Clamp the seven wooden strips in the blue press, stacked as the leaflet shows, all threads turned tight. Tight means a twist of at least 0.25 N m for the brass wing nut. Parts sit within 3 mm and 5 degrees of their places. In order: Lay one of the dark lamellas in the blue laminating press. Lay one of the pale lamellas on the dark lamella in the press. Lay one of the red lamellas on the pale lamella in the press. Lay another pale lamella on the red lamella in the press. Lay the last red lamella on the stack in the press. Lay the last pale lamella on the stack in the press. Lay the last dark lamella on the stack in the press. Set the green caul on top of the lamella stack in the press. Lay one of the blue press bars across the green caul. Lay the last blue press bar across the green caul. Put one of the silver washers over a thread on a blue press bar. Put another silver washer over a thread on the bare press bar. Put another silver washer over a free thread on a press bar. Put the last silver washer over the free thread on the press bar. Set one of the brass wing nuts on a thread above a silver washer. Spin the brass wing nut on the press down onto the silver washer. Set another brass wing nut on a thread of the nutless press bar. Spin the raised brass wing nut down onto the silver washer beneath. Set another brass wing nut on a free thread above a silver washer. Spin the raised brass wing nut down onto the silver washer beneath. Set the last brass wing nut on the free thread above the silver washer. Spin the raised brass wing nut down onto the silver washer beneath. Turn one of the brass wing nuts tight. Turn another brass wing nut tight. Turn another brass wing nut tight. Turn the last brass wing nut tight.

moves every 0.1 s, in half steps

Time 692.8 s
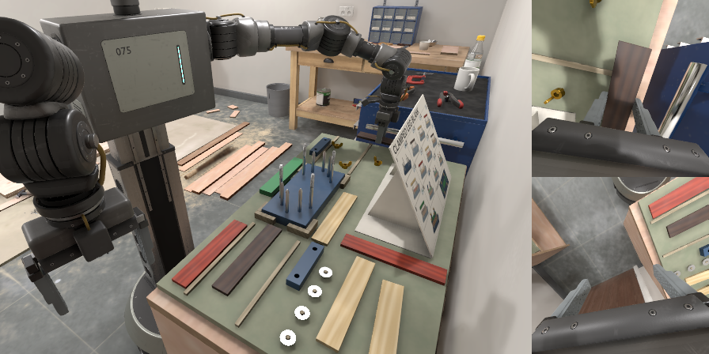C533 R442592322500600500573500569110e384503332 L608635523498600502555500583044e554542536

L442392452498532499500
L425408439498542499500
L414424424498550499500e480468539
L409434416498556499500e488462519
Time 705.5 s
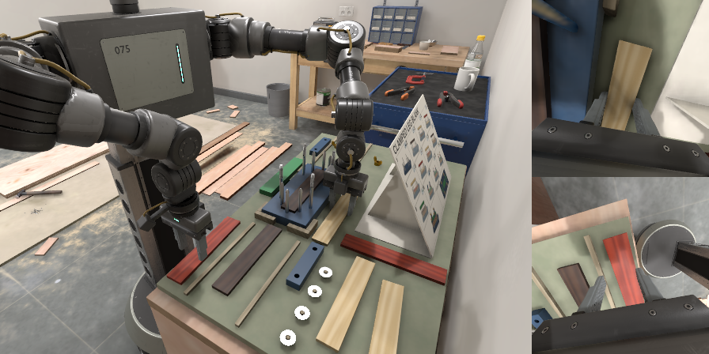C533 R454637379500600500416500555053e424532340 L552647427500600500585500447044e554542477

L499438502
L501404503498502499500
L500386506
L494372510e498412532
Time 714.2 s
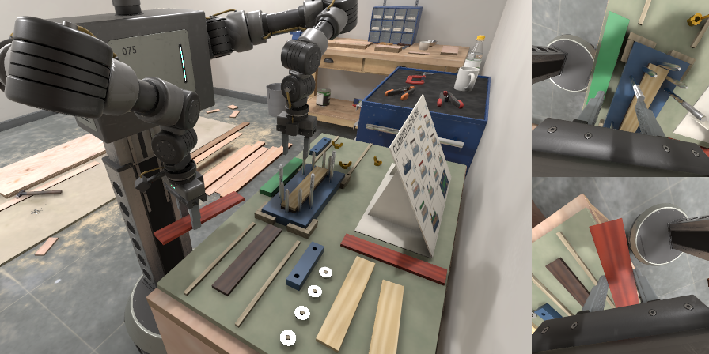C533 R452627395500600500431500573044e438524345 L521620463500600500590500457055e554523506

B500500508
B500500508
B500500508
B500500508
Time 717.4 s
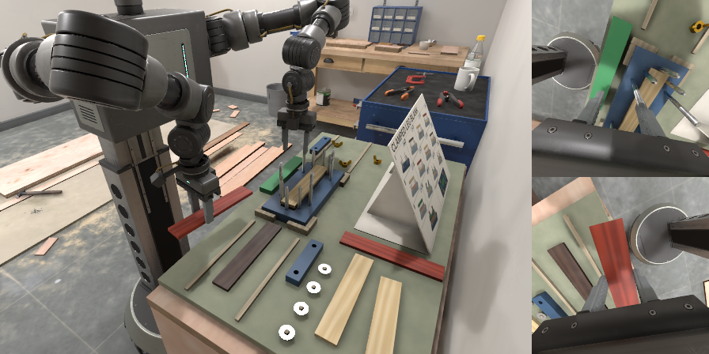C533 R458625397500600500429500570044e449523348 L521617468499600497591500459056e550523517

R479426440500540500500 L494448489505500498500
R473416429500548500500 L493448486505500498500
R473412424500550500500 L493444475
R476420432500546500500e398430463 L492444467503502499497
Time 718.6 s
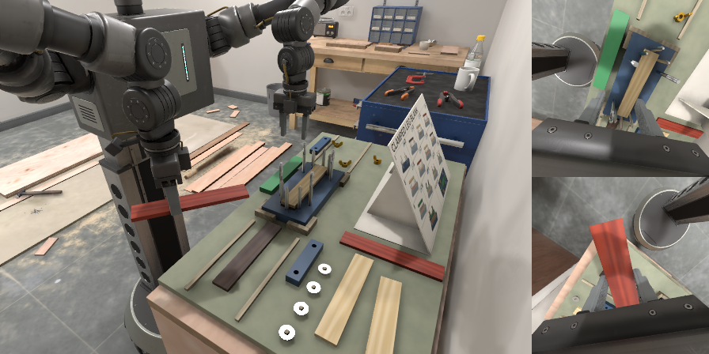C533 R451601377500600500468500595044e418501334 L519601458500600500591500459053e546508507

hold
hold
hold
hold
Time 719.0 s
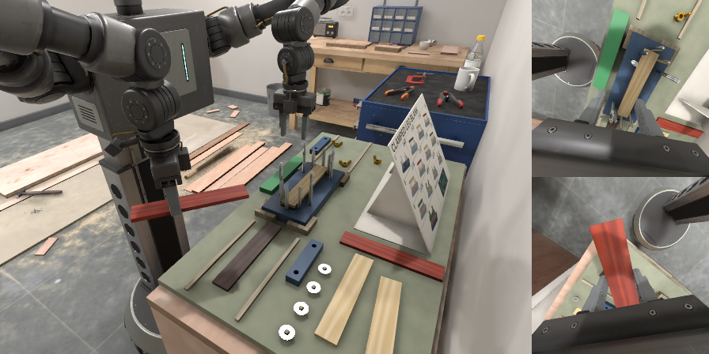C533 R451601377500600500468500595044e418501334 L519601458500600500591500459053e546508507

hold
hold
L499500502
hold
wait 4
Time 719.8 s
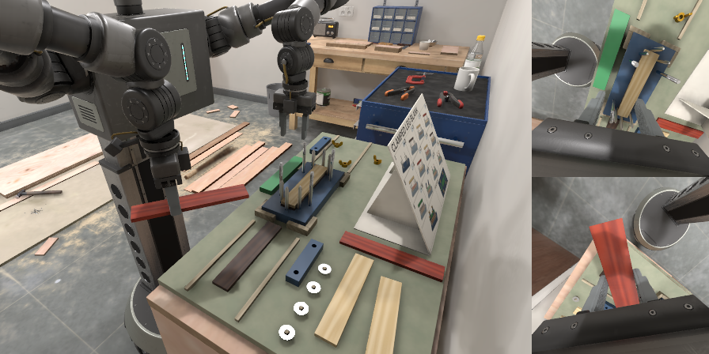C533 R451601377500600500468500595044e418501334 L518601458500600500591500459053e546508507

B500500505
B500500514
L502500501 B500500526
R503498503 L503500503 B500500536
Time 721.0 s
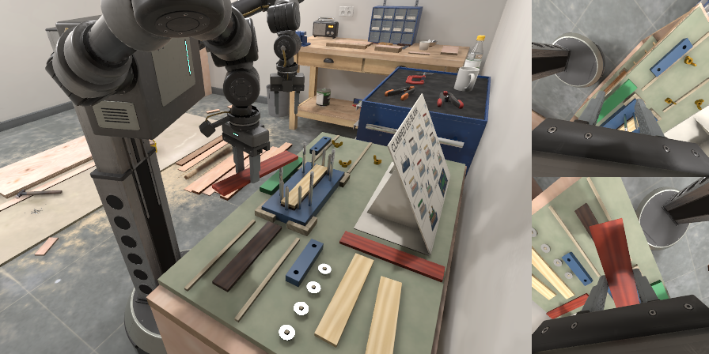C533 R489601407500600500430500572044e474501352 L515601509500600500600500502053e521508561

L499498502 B500500583
B500500582
B500500578
L498500499 B500500574
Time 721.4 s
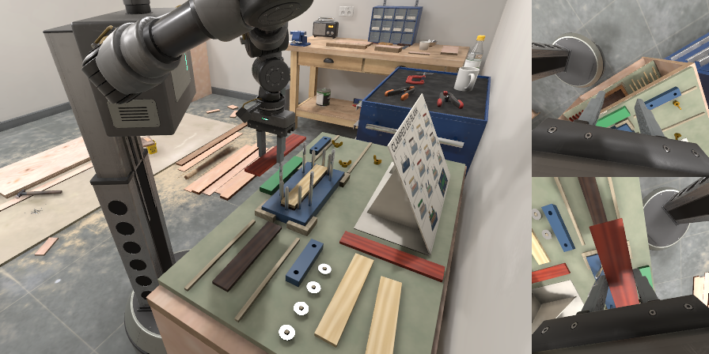C533 R503601428500600500415500553044e502501372 L504601534500600500597500525053e497508587

B500500569
B500500563
B500500554
R499498497 B500500546
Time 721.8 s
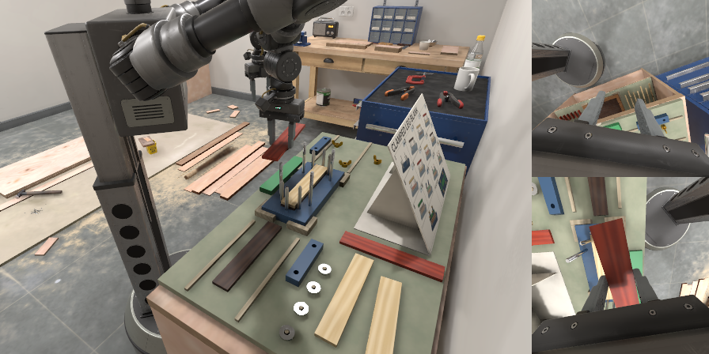C533 R510601446500600500407500538044e519501392 L492601550500600500591500542053e475508602

B500500536
R499500497 L502498496 B500500525
B500500515
R500500496
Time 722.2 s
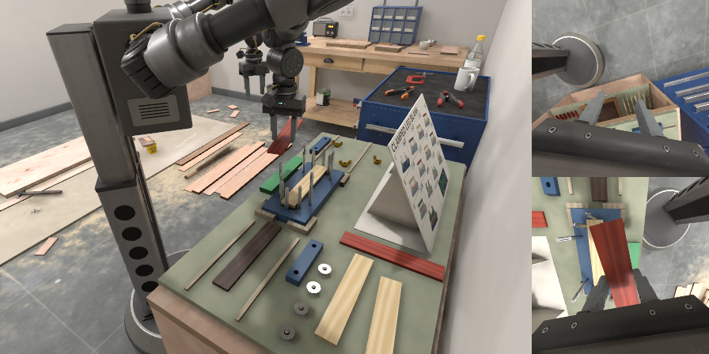C533 R511601453500600500405500532044e525501401 L487601555500600500588500548053e465508607

L501500498
hold
hold
hold
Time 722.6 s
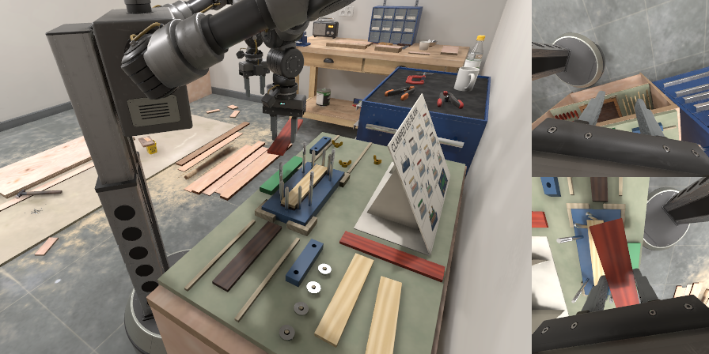C533 R511601452500600500405500532044e525501401 L488601555500600500588500547053e465508607

R520490482500514500500
R544486462500526500500
R560502449500532500500
R560530447500530500500
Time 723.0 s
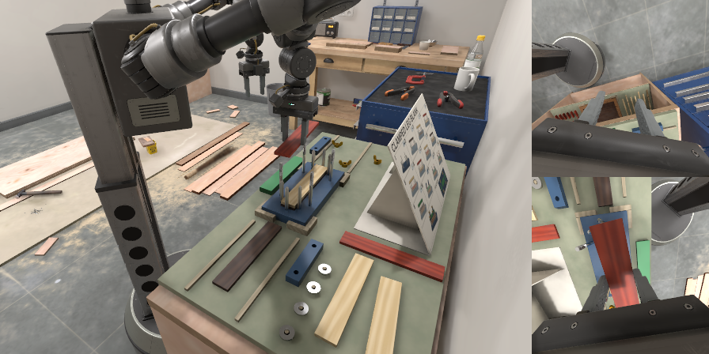C533 R518600446500600500411500545044e523503392 L487601555500600500588500547053e465508607

R544560460500522500500
R528576473501512498500e514554486
R512568487e515546500
R502546494
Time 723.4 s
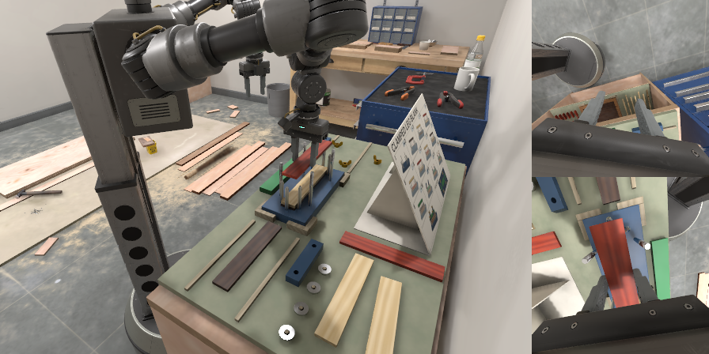C533 R525614440500600500416500554044e526513387 L488601555500600500588500547053e465508607

R496524498
hold
hold
hold
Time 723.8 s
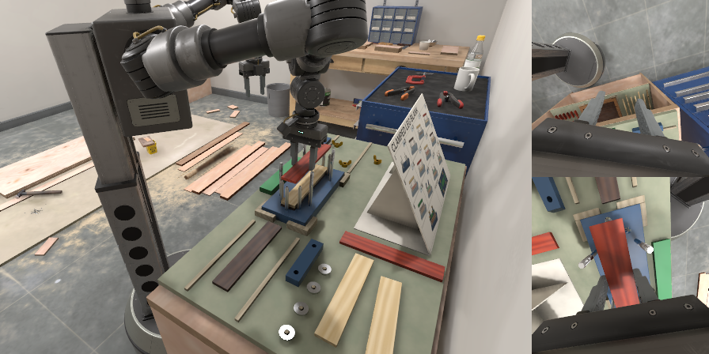C533 R524616440500600500416500554044e527515387 L488601555500600500588500547053e465508607

hold
hold
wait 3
R499508502
R499516502
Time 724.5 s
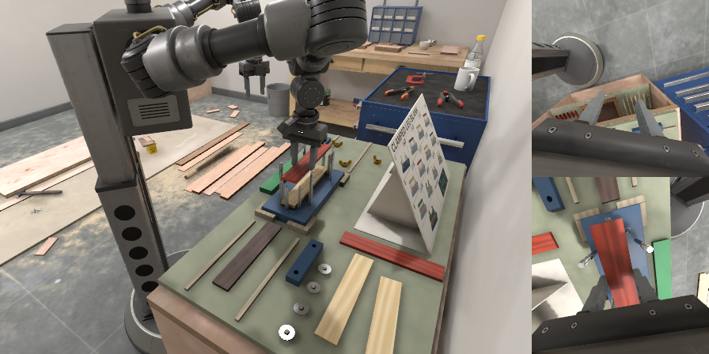C533 R524616440500600500416500554044e527515387 L488601555500600500588500547053e465508607

R499522502498500499500
R500526500
R500540500e511546500
R498556499e512562496
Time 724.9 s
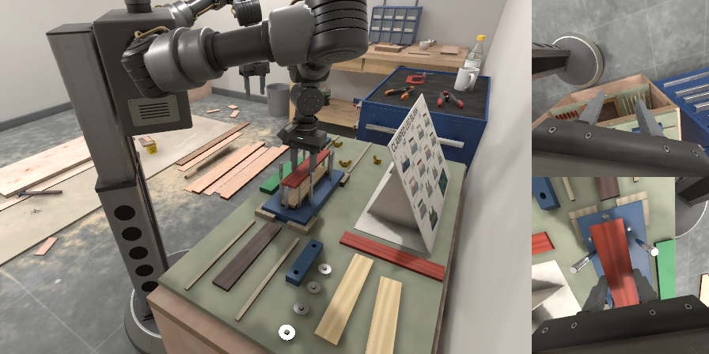C533 R524622440500600499416501554044e529521389 L488601555500600500588500547053e465508607

R500564500
R500560500
R500542500
R498522499
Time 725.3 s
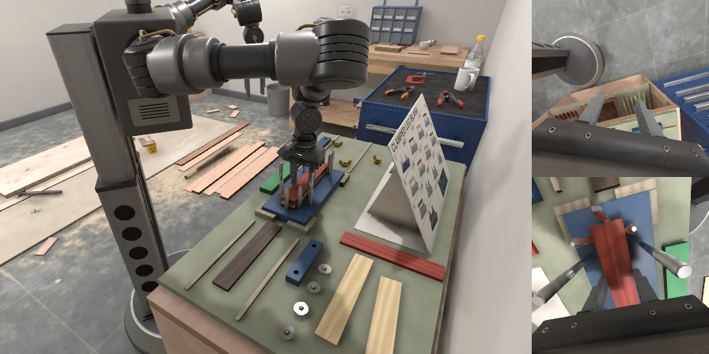C533 R524633440500600499416500554044e531531390 L488601555500600500588500547053e465508607

R500506500
hold
hold
hold
R500500500499500502511
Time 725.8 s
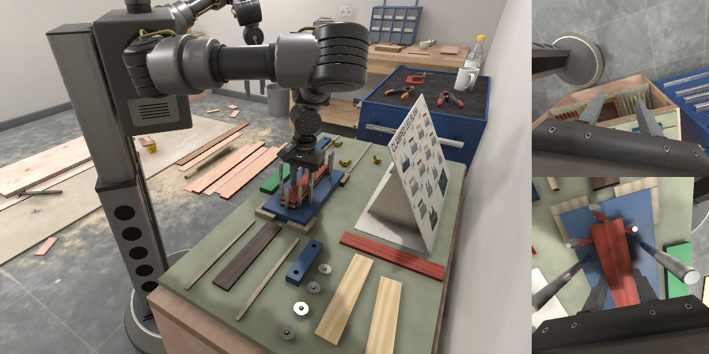C533 R524634440500600500416500554044e531532389 L488601555500600500588500547053e465508607

hold
hold
hold
R501482498
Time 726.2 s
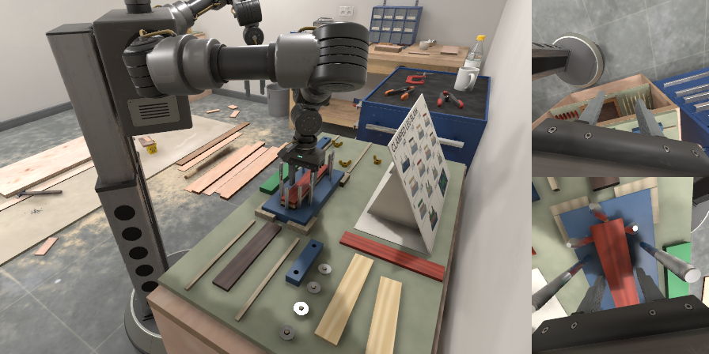C533 R524634440500600500416500554055e531532390 L488601555500600500588500547053e465508607

R503448497500498500500
R514412486501496498497
R527390470501492498500e467420450
R540390443500488500500e453424429
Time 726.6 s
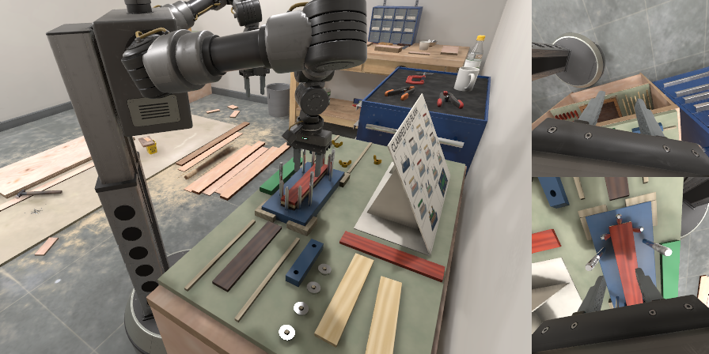C533 R528617436501600500414501550052e527521384 L488601555500600500588500547053e465508607

R545406417499488502500e444444415
R546428393499492502500e437470401
R543452379500494500500e433490399
R539472371
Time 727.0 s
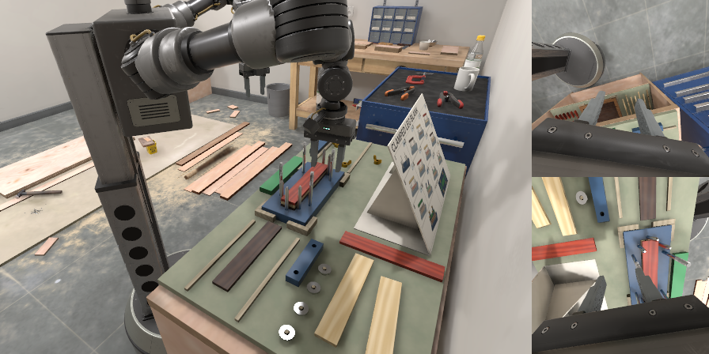C533 R537603415500600501411500545052e514514365 L488601555500600500588500547053e465508607

R535488367
R534500363497498501500
R532510362e445532434
R530518363498498499500e450528447
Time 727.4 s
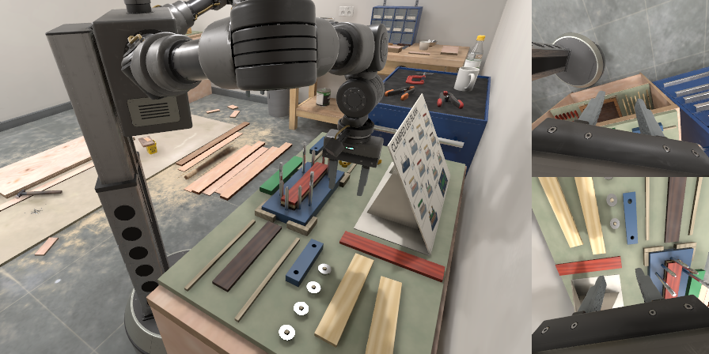C533 R544603388500600501410499544052e502519349 L488601555500600500588500547053e465508607

R528524362
R526528362
R523534363
R523542365
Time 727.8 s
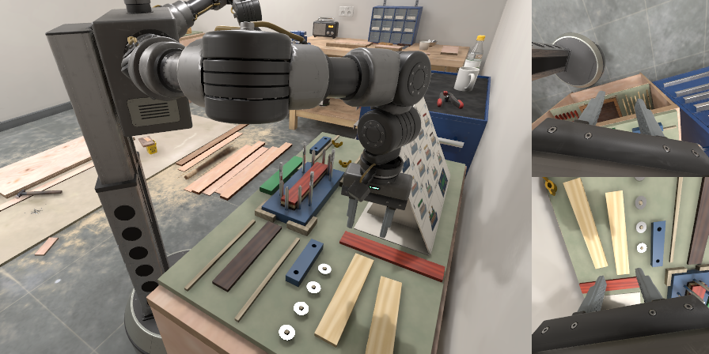C533 R548609361500600501410499543052e494526341 L487601555500600500588500547053e465508607

R520548366
R514556370
R508564374
R499576385e505544498
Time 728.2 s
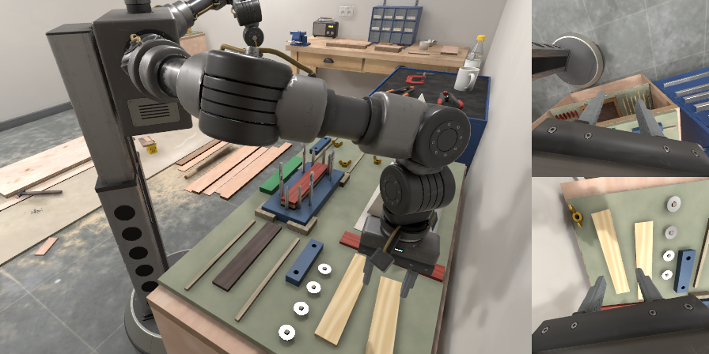C533 R551620336500600501410499543052e493532339 L488601555500600500588500547053e465508607

R491588406e507556503
R489586433e508550501
R494568463e507538505
R497542486498498499500e505528504
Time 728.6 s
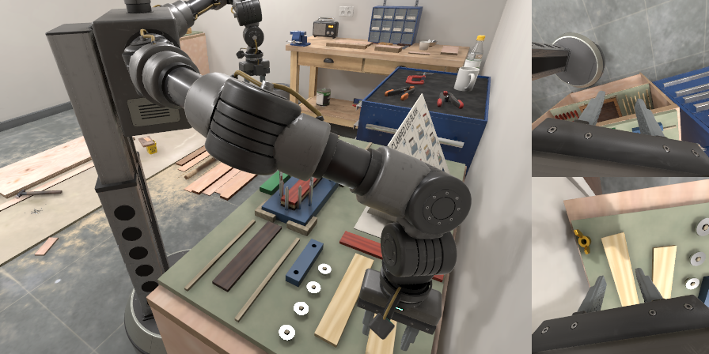C533 R549636325500600501410499543052e495541340 L488601555500600500588500547053e465508607

Re502514501
R500504500
hold
hold
hold
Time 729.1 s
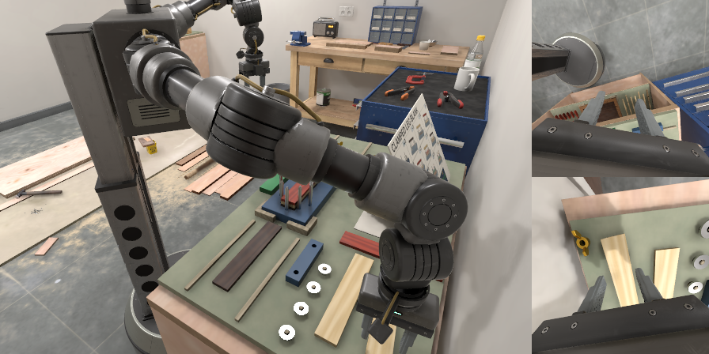C533 R549637324500600500410500543052e495543340 L488601555500600500588500547053e465508607

hold
R504510510
R508522518
R511532522500502500500
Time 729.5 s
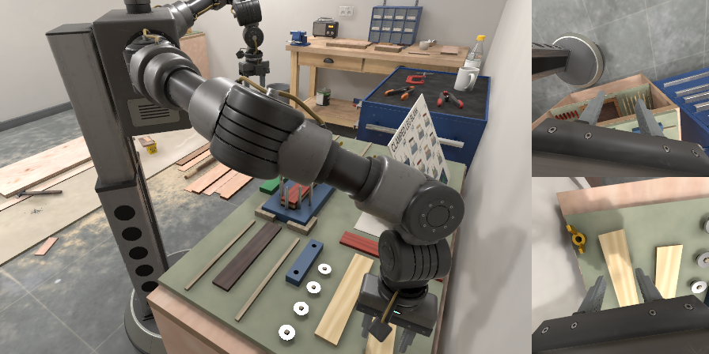C533 R550640327500600500410500543052e496543341 L487601555500600500588500547053e465508607

R508534518
R504532510
R502526505
R500516500
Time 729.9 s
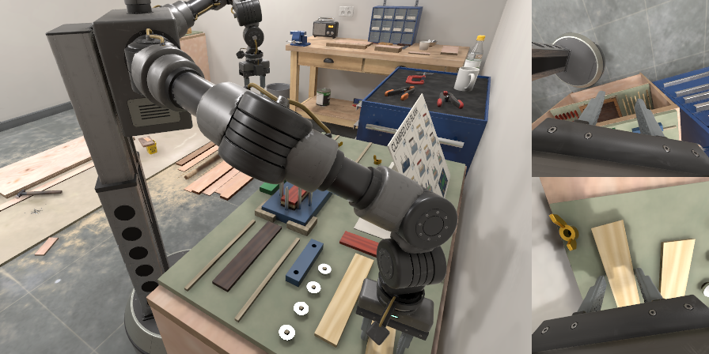C533 R551646329500600500410500544052e499546343 L488601555500600500588500547053e465508607

R500508500498500499460
R498502499498500499460
R499500502500500500460
R500500500500500500490
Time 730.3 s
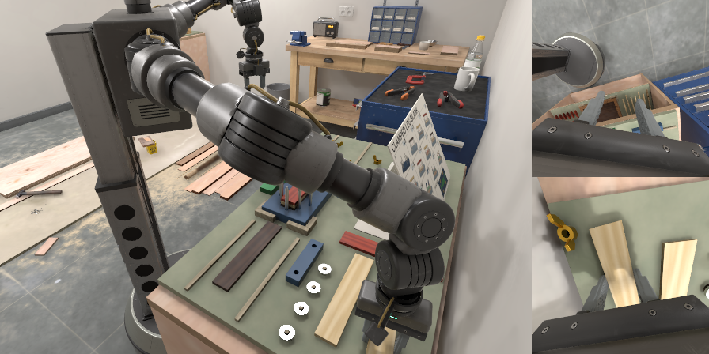C533 R551646329500600500410500544044e499547343 L488601555500600500588500547053e465508607

R500496500500500500490
R500472500501500498490
R498442504
R499414519
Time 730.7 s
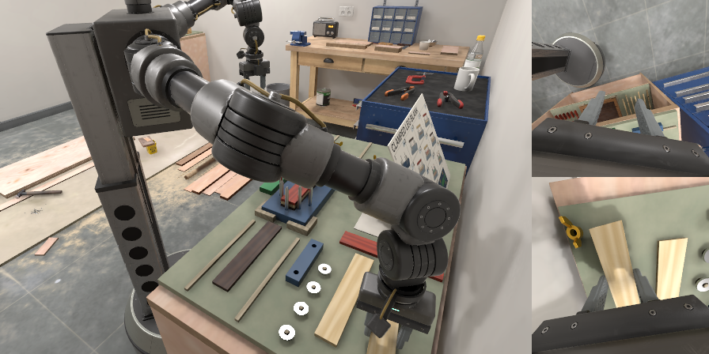C533 R551639329501600500410501544044e496544341 L488601555500600500588500547053e465508607

R499404540
R497406572501502503500
R491414596
R486424613e493472497
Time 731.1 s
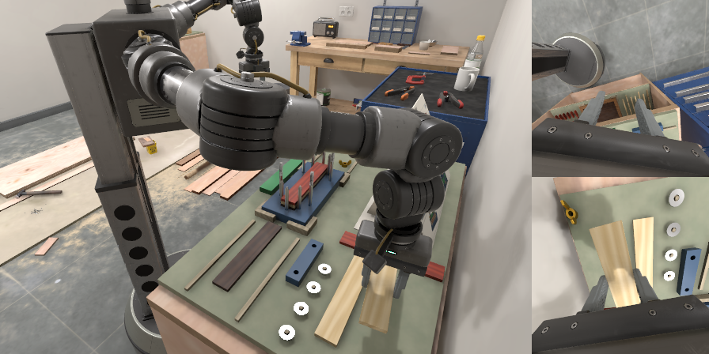C533 R550621344501600500410501544044e492538338 L488601555500600500588500547053e465508607

R480434619499502502500e501468503
R473444625e508464507
R468450627502504501500e516460515
R464456626e520460519
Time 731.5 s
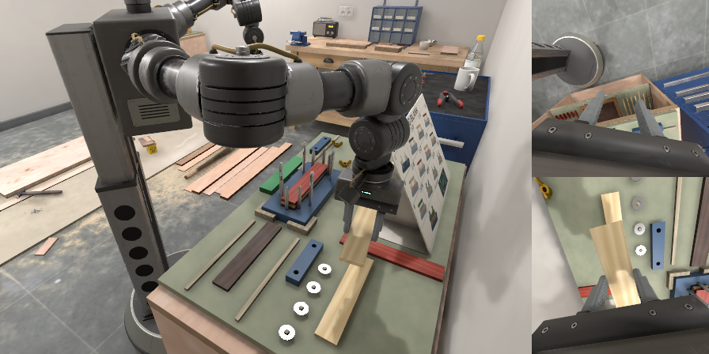C533 R545610368501600499411501546044e493532339 L488601555500600500588500547053e465508607

R463460628e530460527
R461466629501502503500e539452537
R460470630501504503500e546448547
R457472632501504503500e551452555
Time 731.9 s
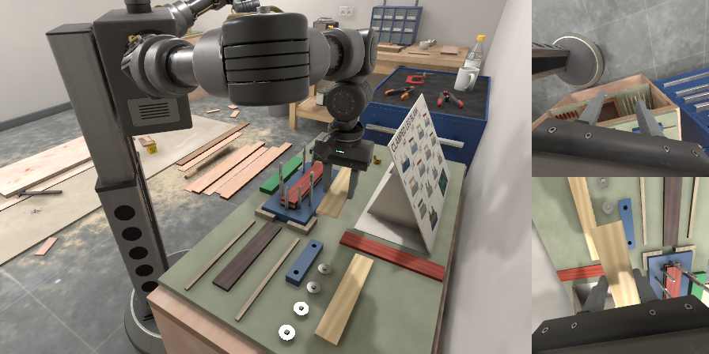C533 R537603393501600499412501548044e500522346 L488601555500600500588500547053e465508607

R455478633502504501500e555448568
R455484633e557442582
R455492633501504503500e563448595
R457506632501504503500e567468605
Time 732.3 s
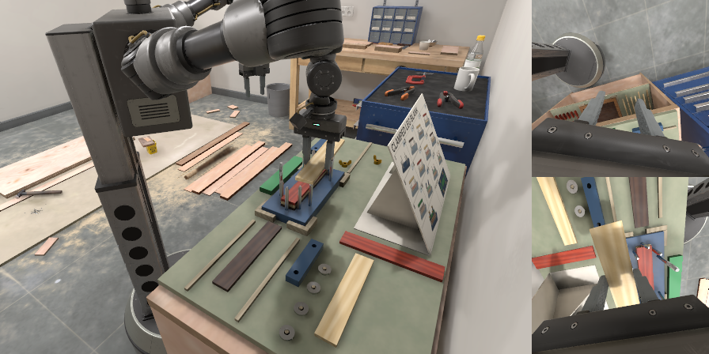C533 R529601419501600499414501550044e511512362 L487601555500600500588500547053e465508607

R463524628501506503500e569486612
R472550605e564518602
R483568579502506501500e556544581
R490566546e538550546
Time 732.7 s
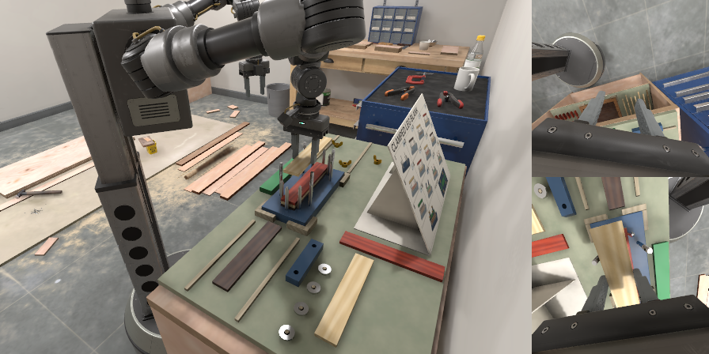C533 R525610438500600499415501553044e524514382 L488601555500600500588500547053e465508607

R496550520e521536524
R496530505502500501500
hold
hold
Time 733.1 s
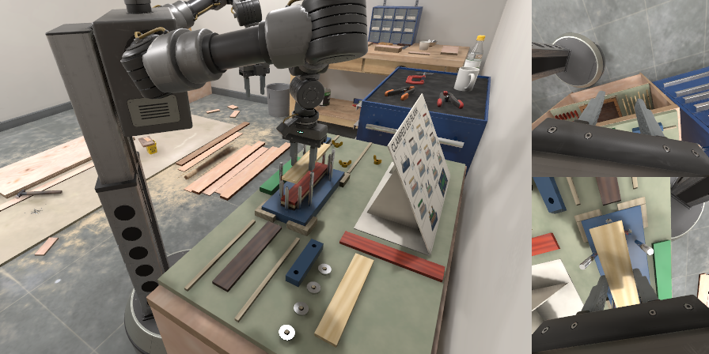C533 R524616439500600500415500553044e527519385 L488601555500600500588500547053e465508607

hold
hold
hold
R499508502500502500500
R498516504
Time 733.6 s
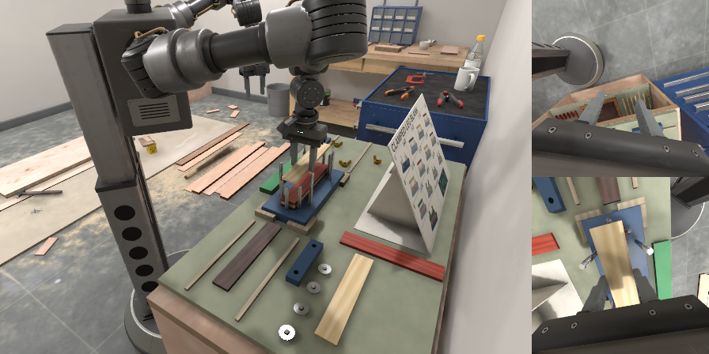C533 R524616439500600500416500554044e527519385 L488601555500600500588500547053e465508607

R499524502502502501500
R500526500
R500536500
R498546499
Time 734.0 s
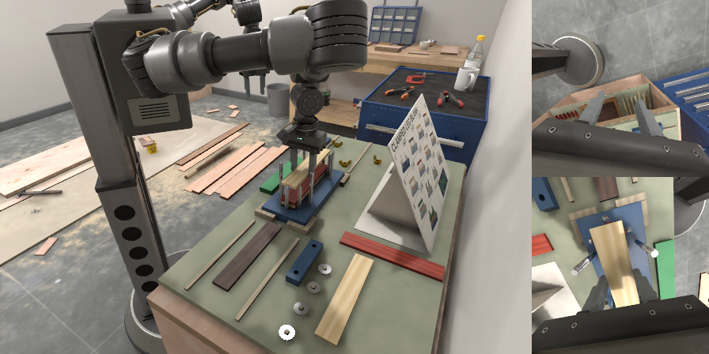C533 R524622440500600501416499554044e528524386 L488601555500600500588500547053e465508607

R498554499
R500550500
R499536502
R499518502
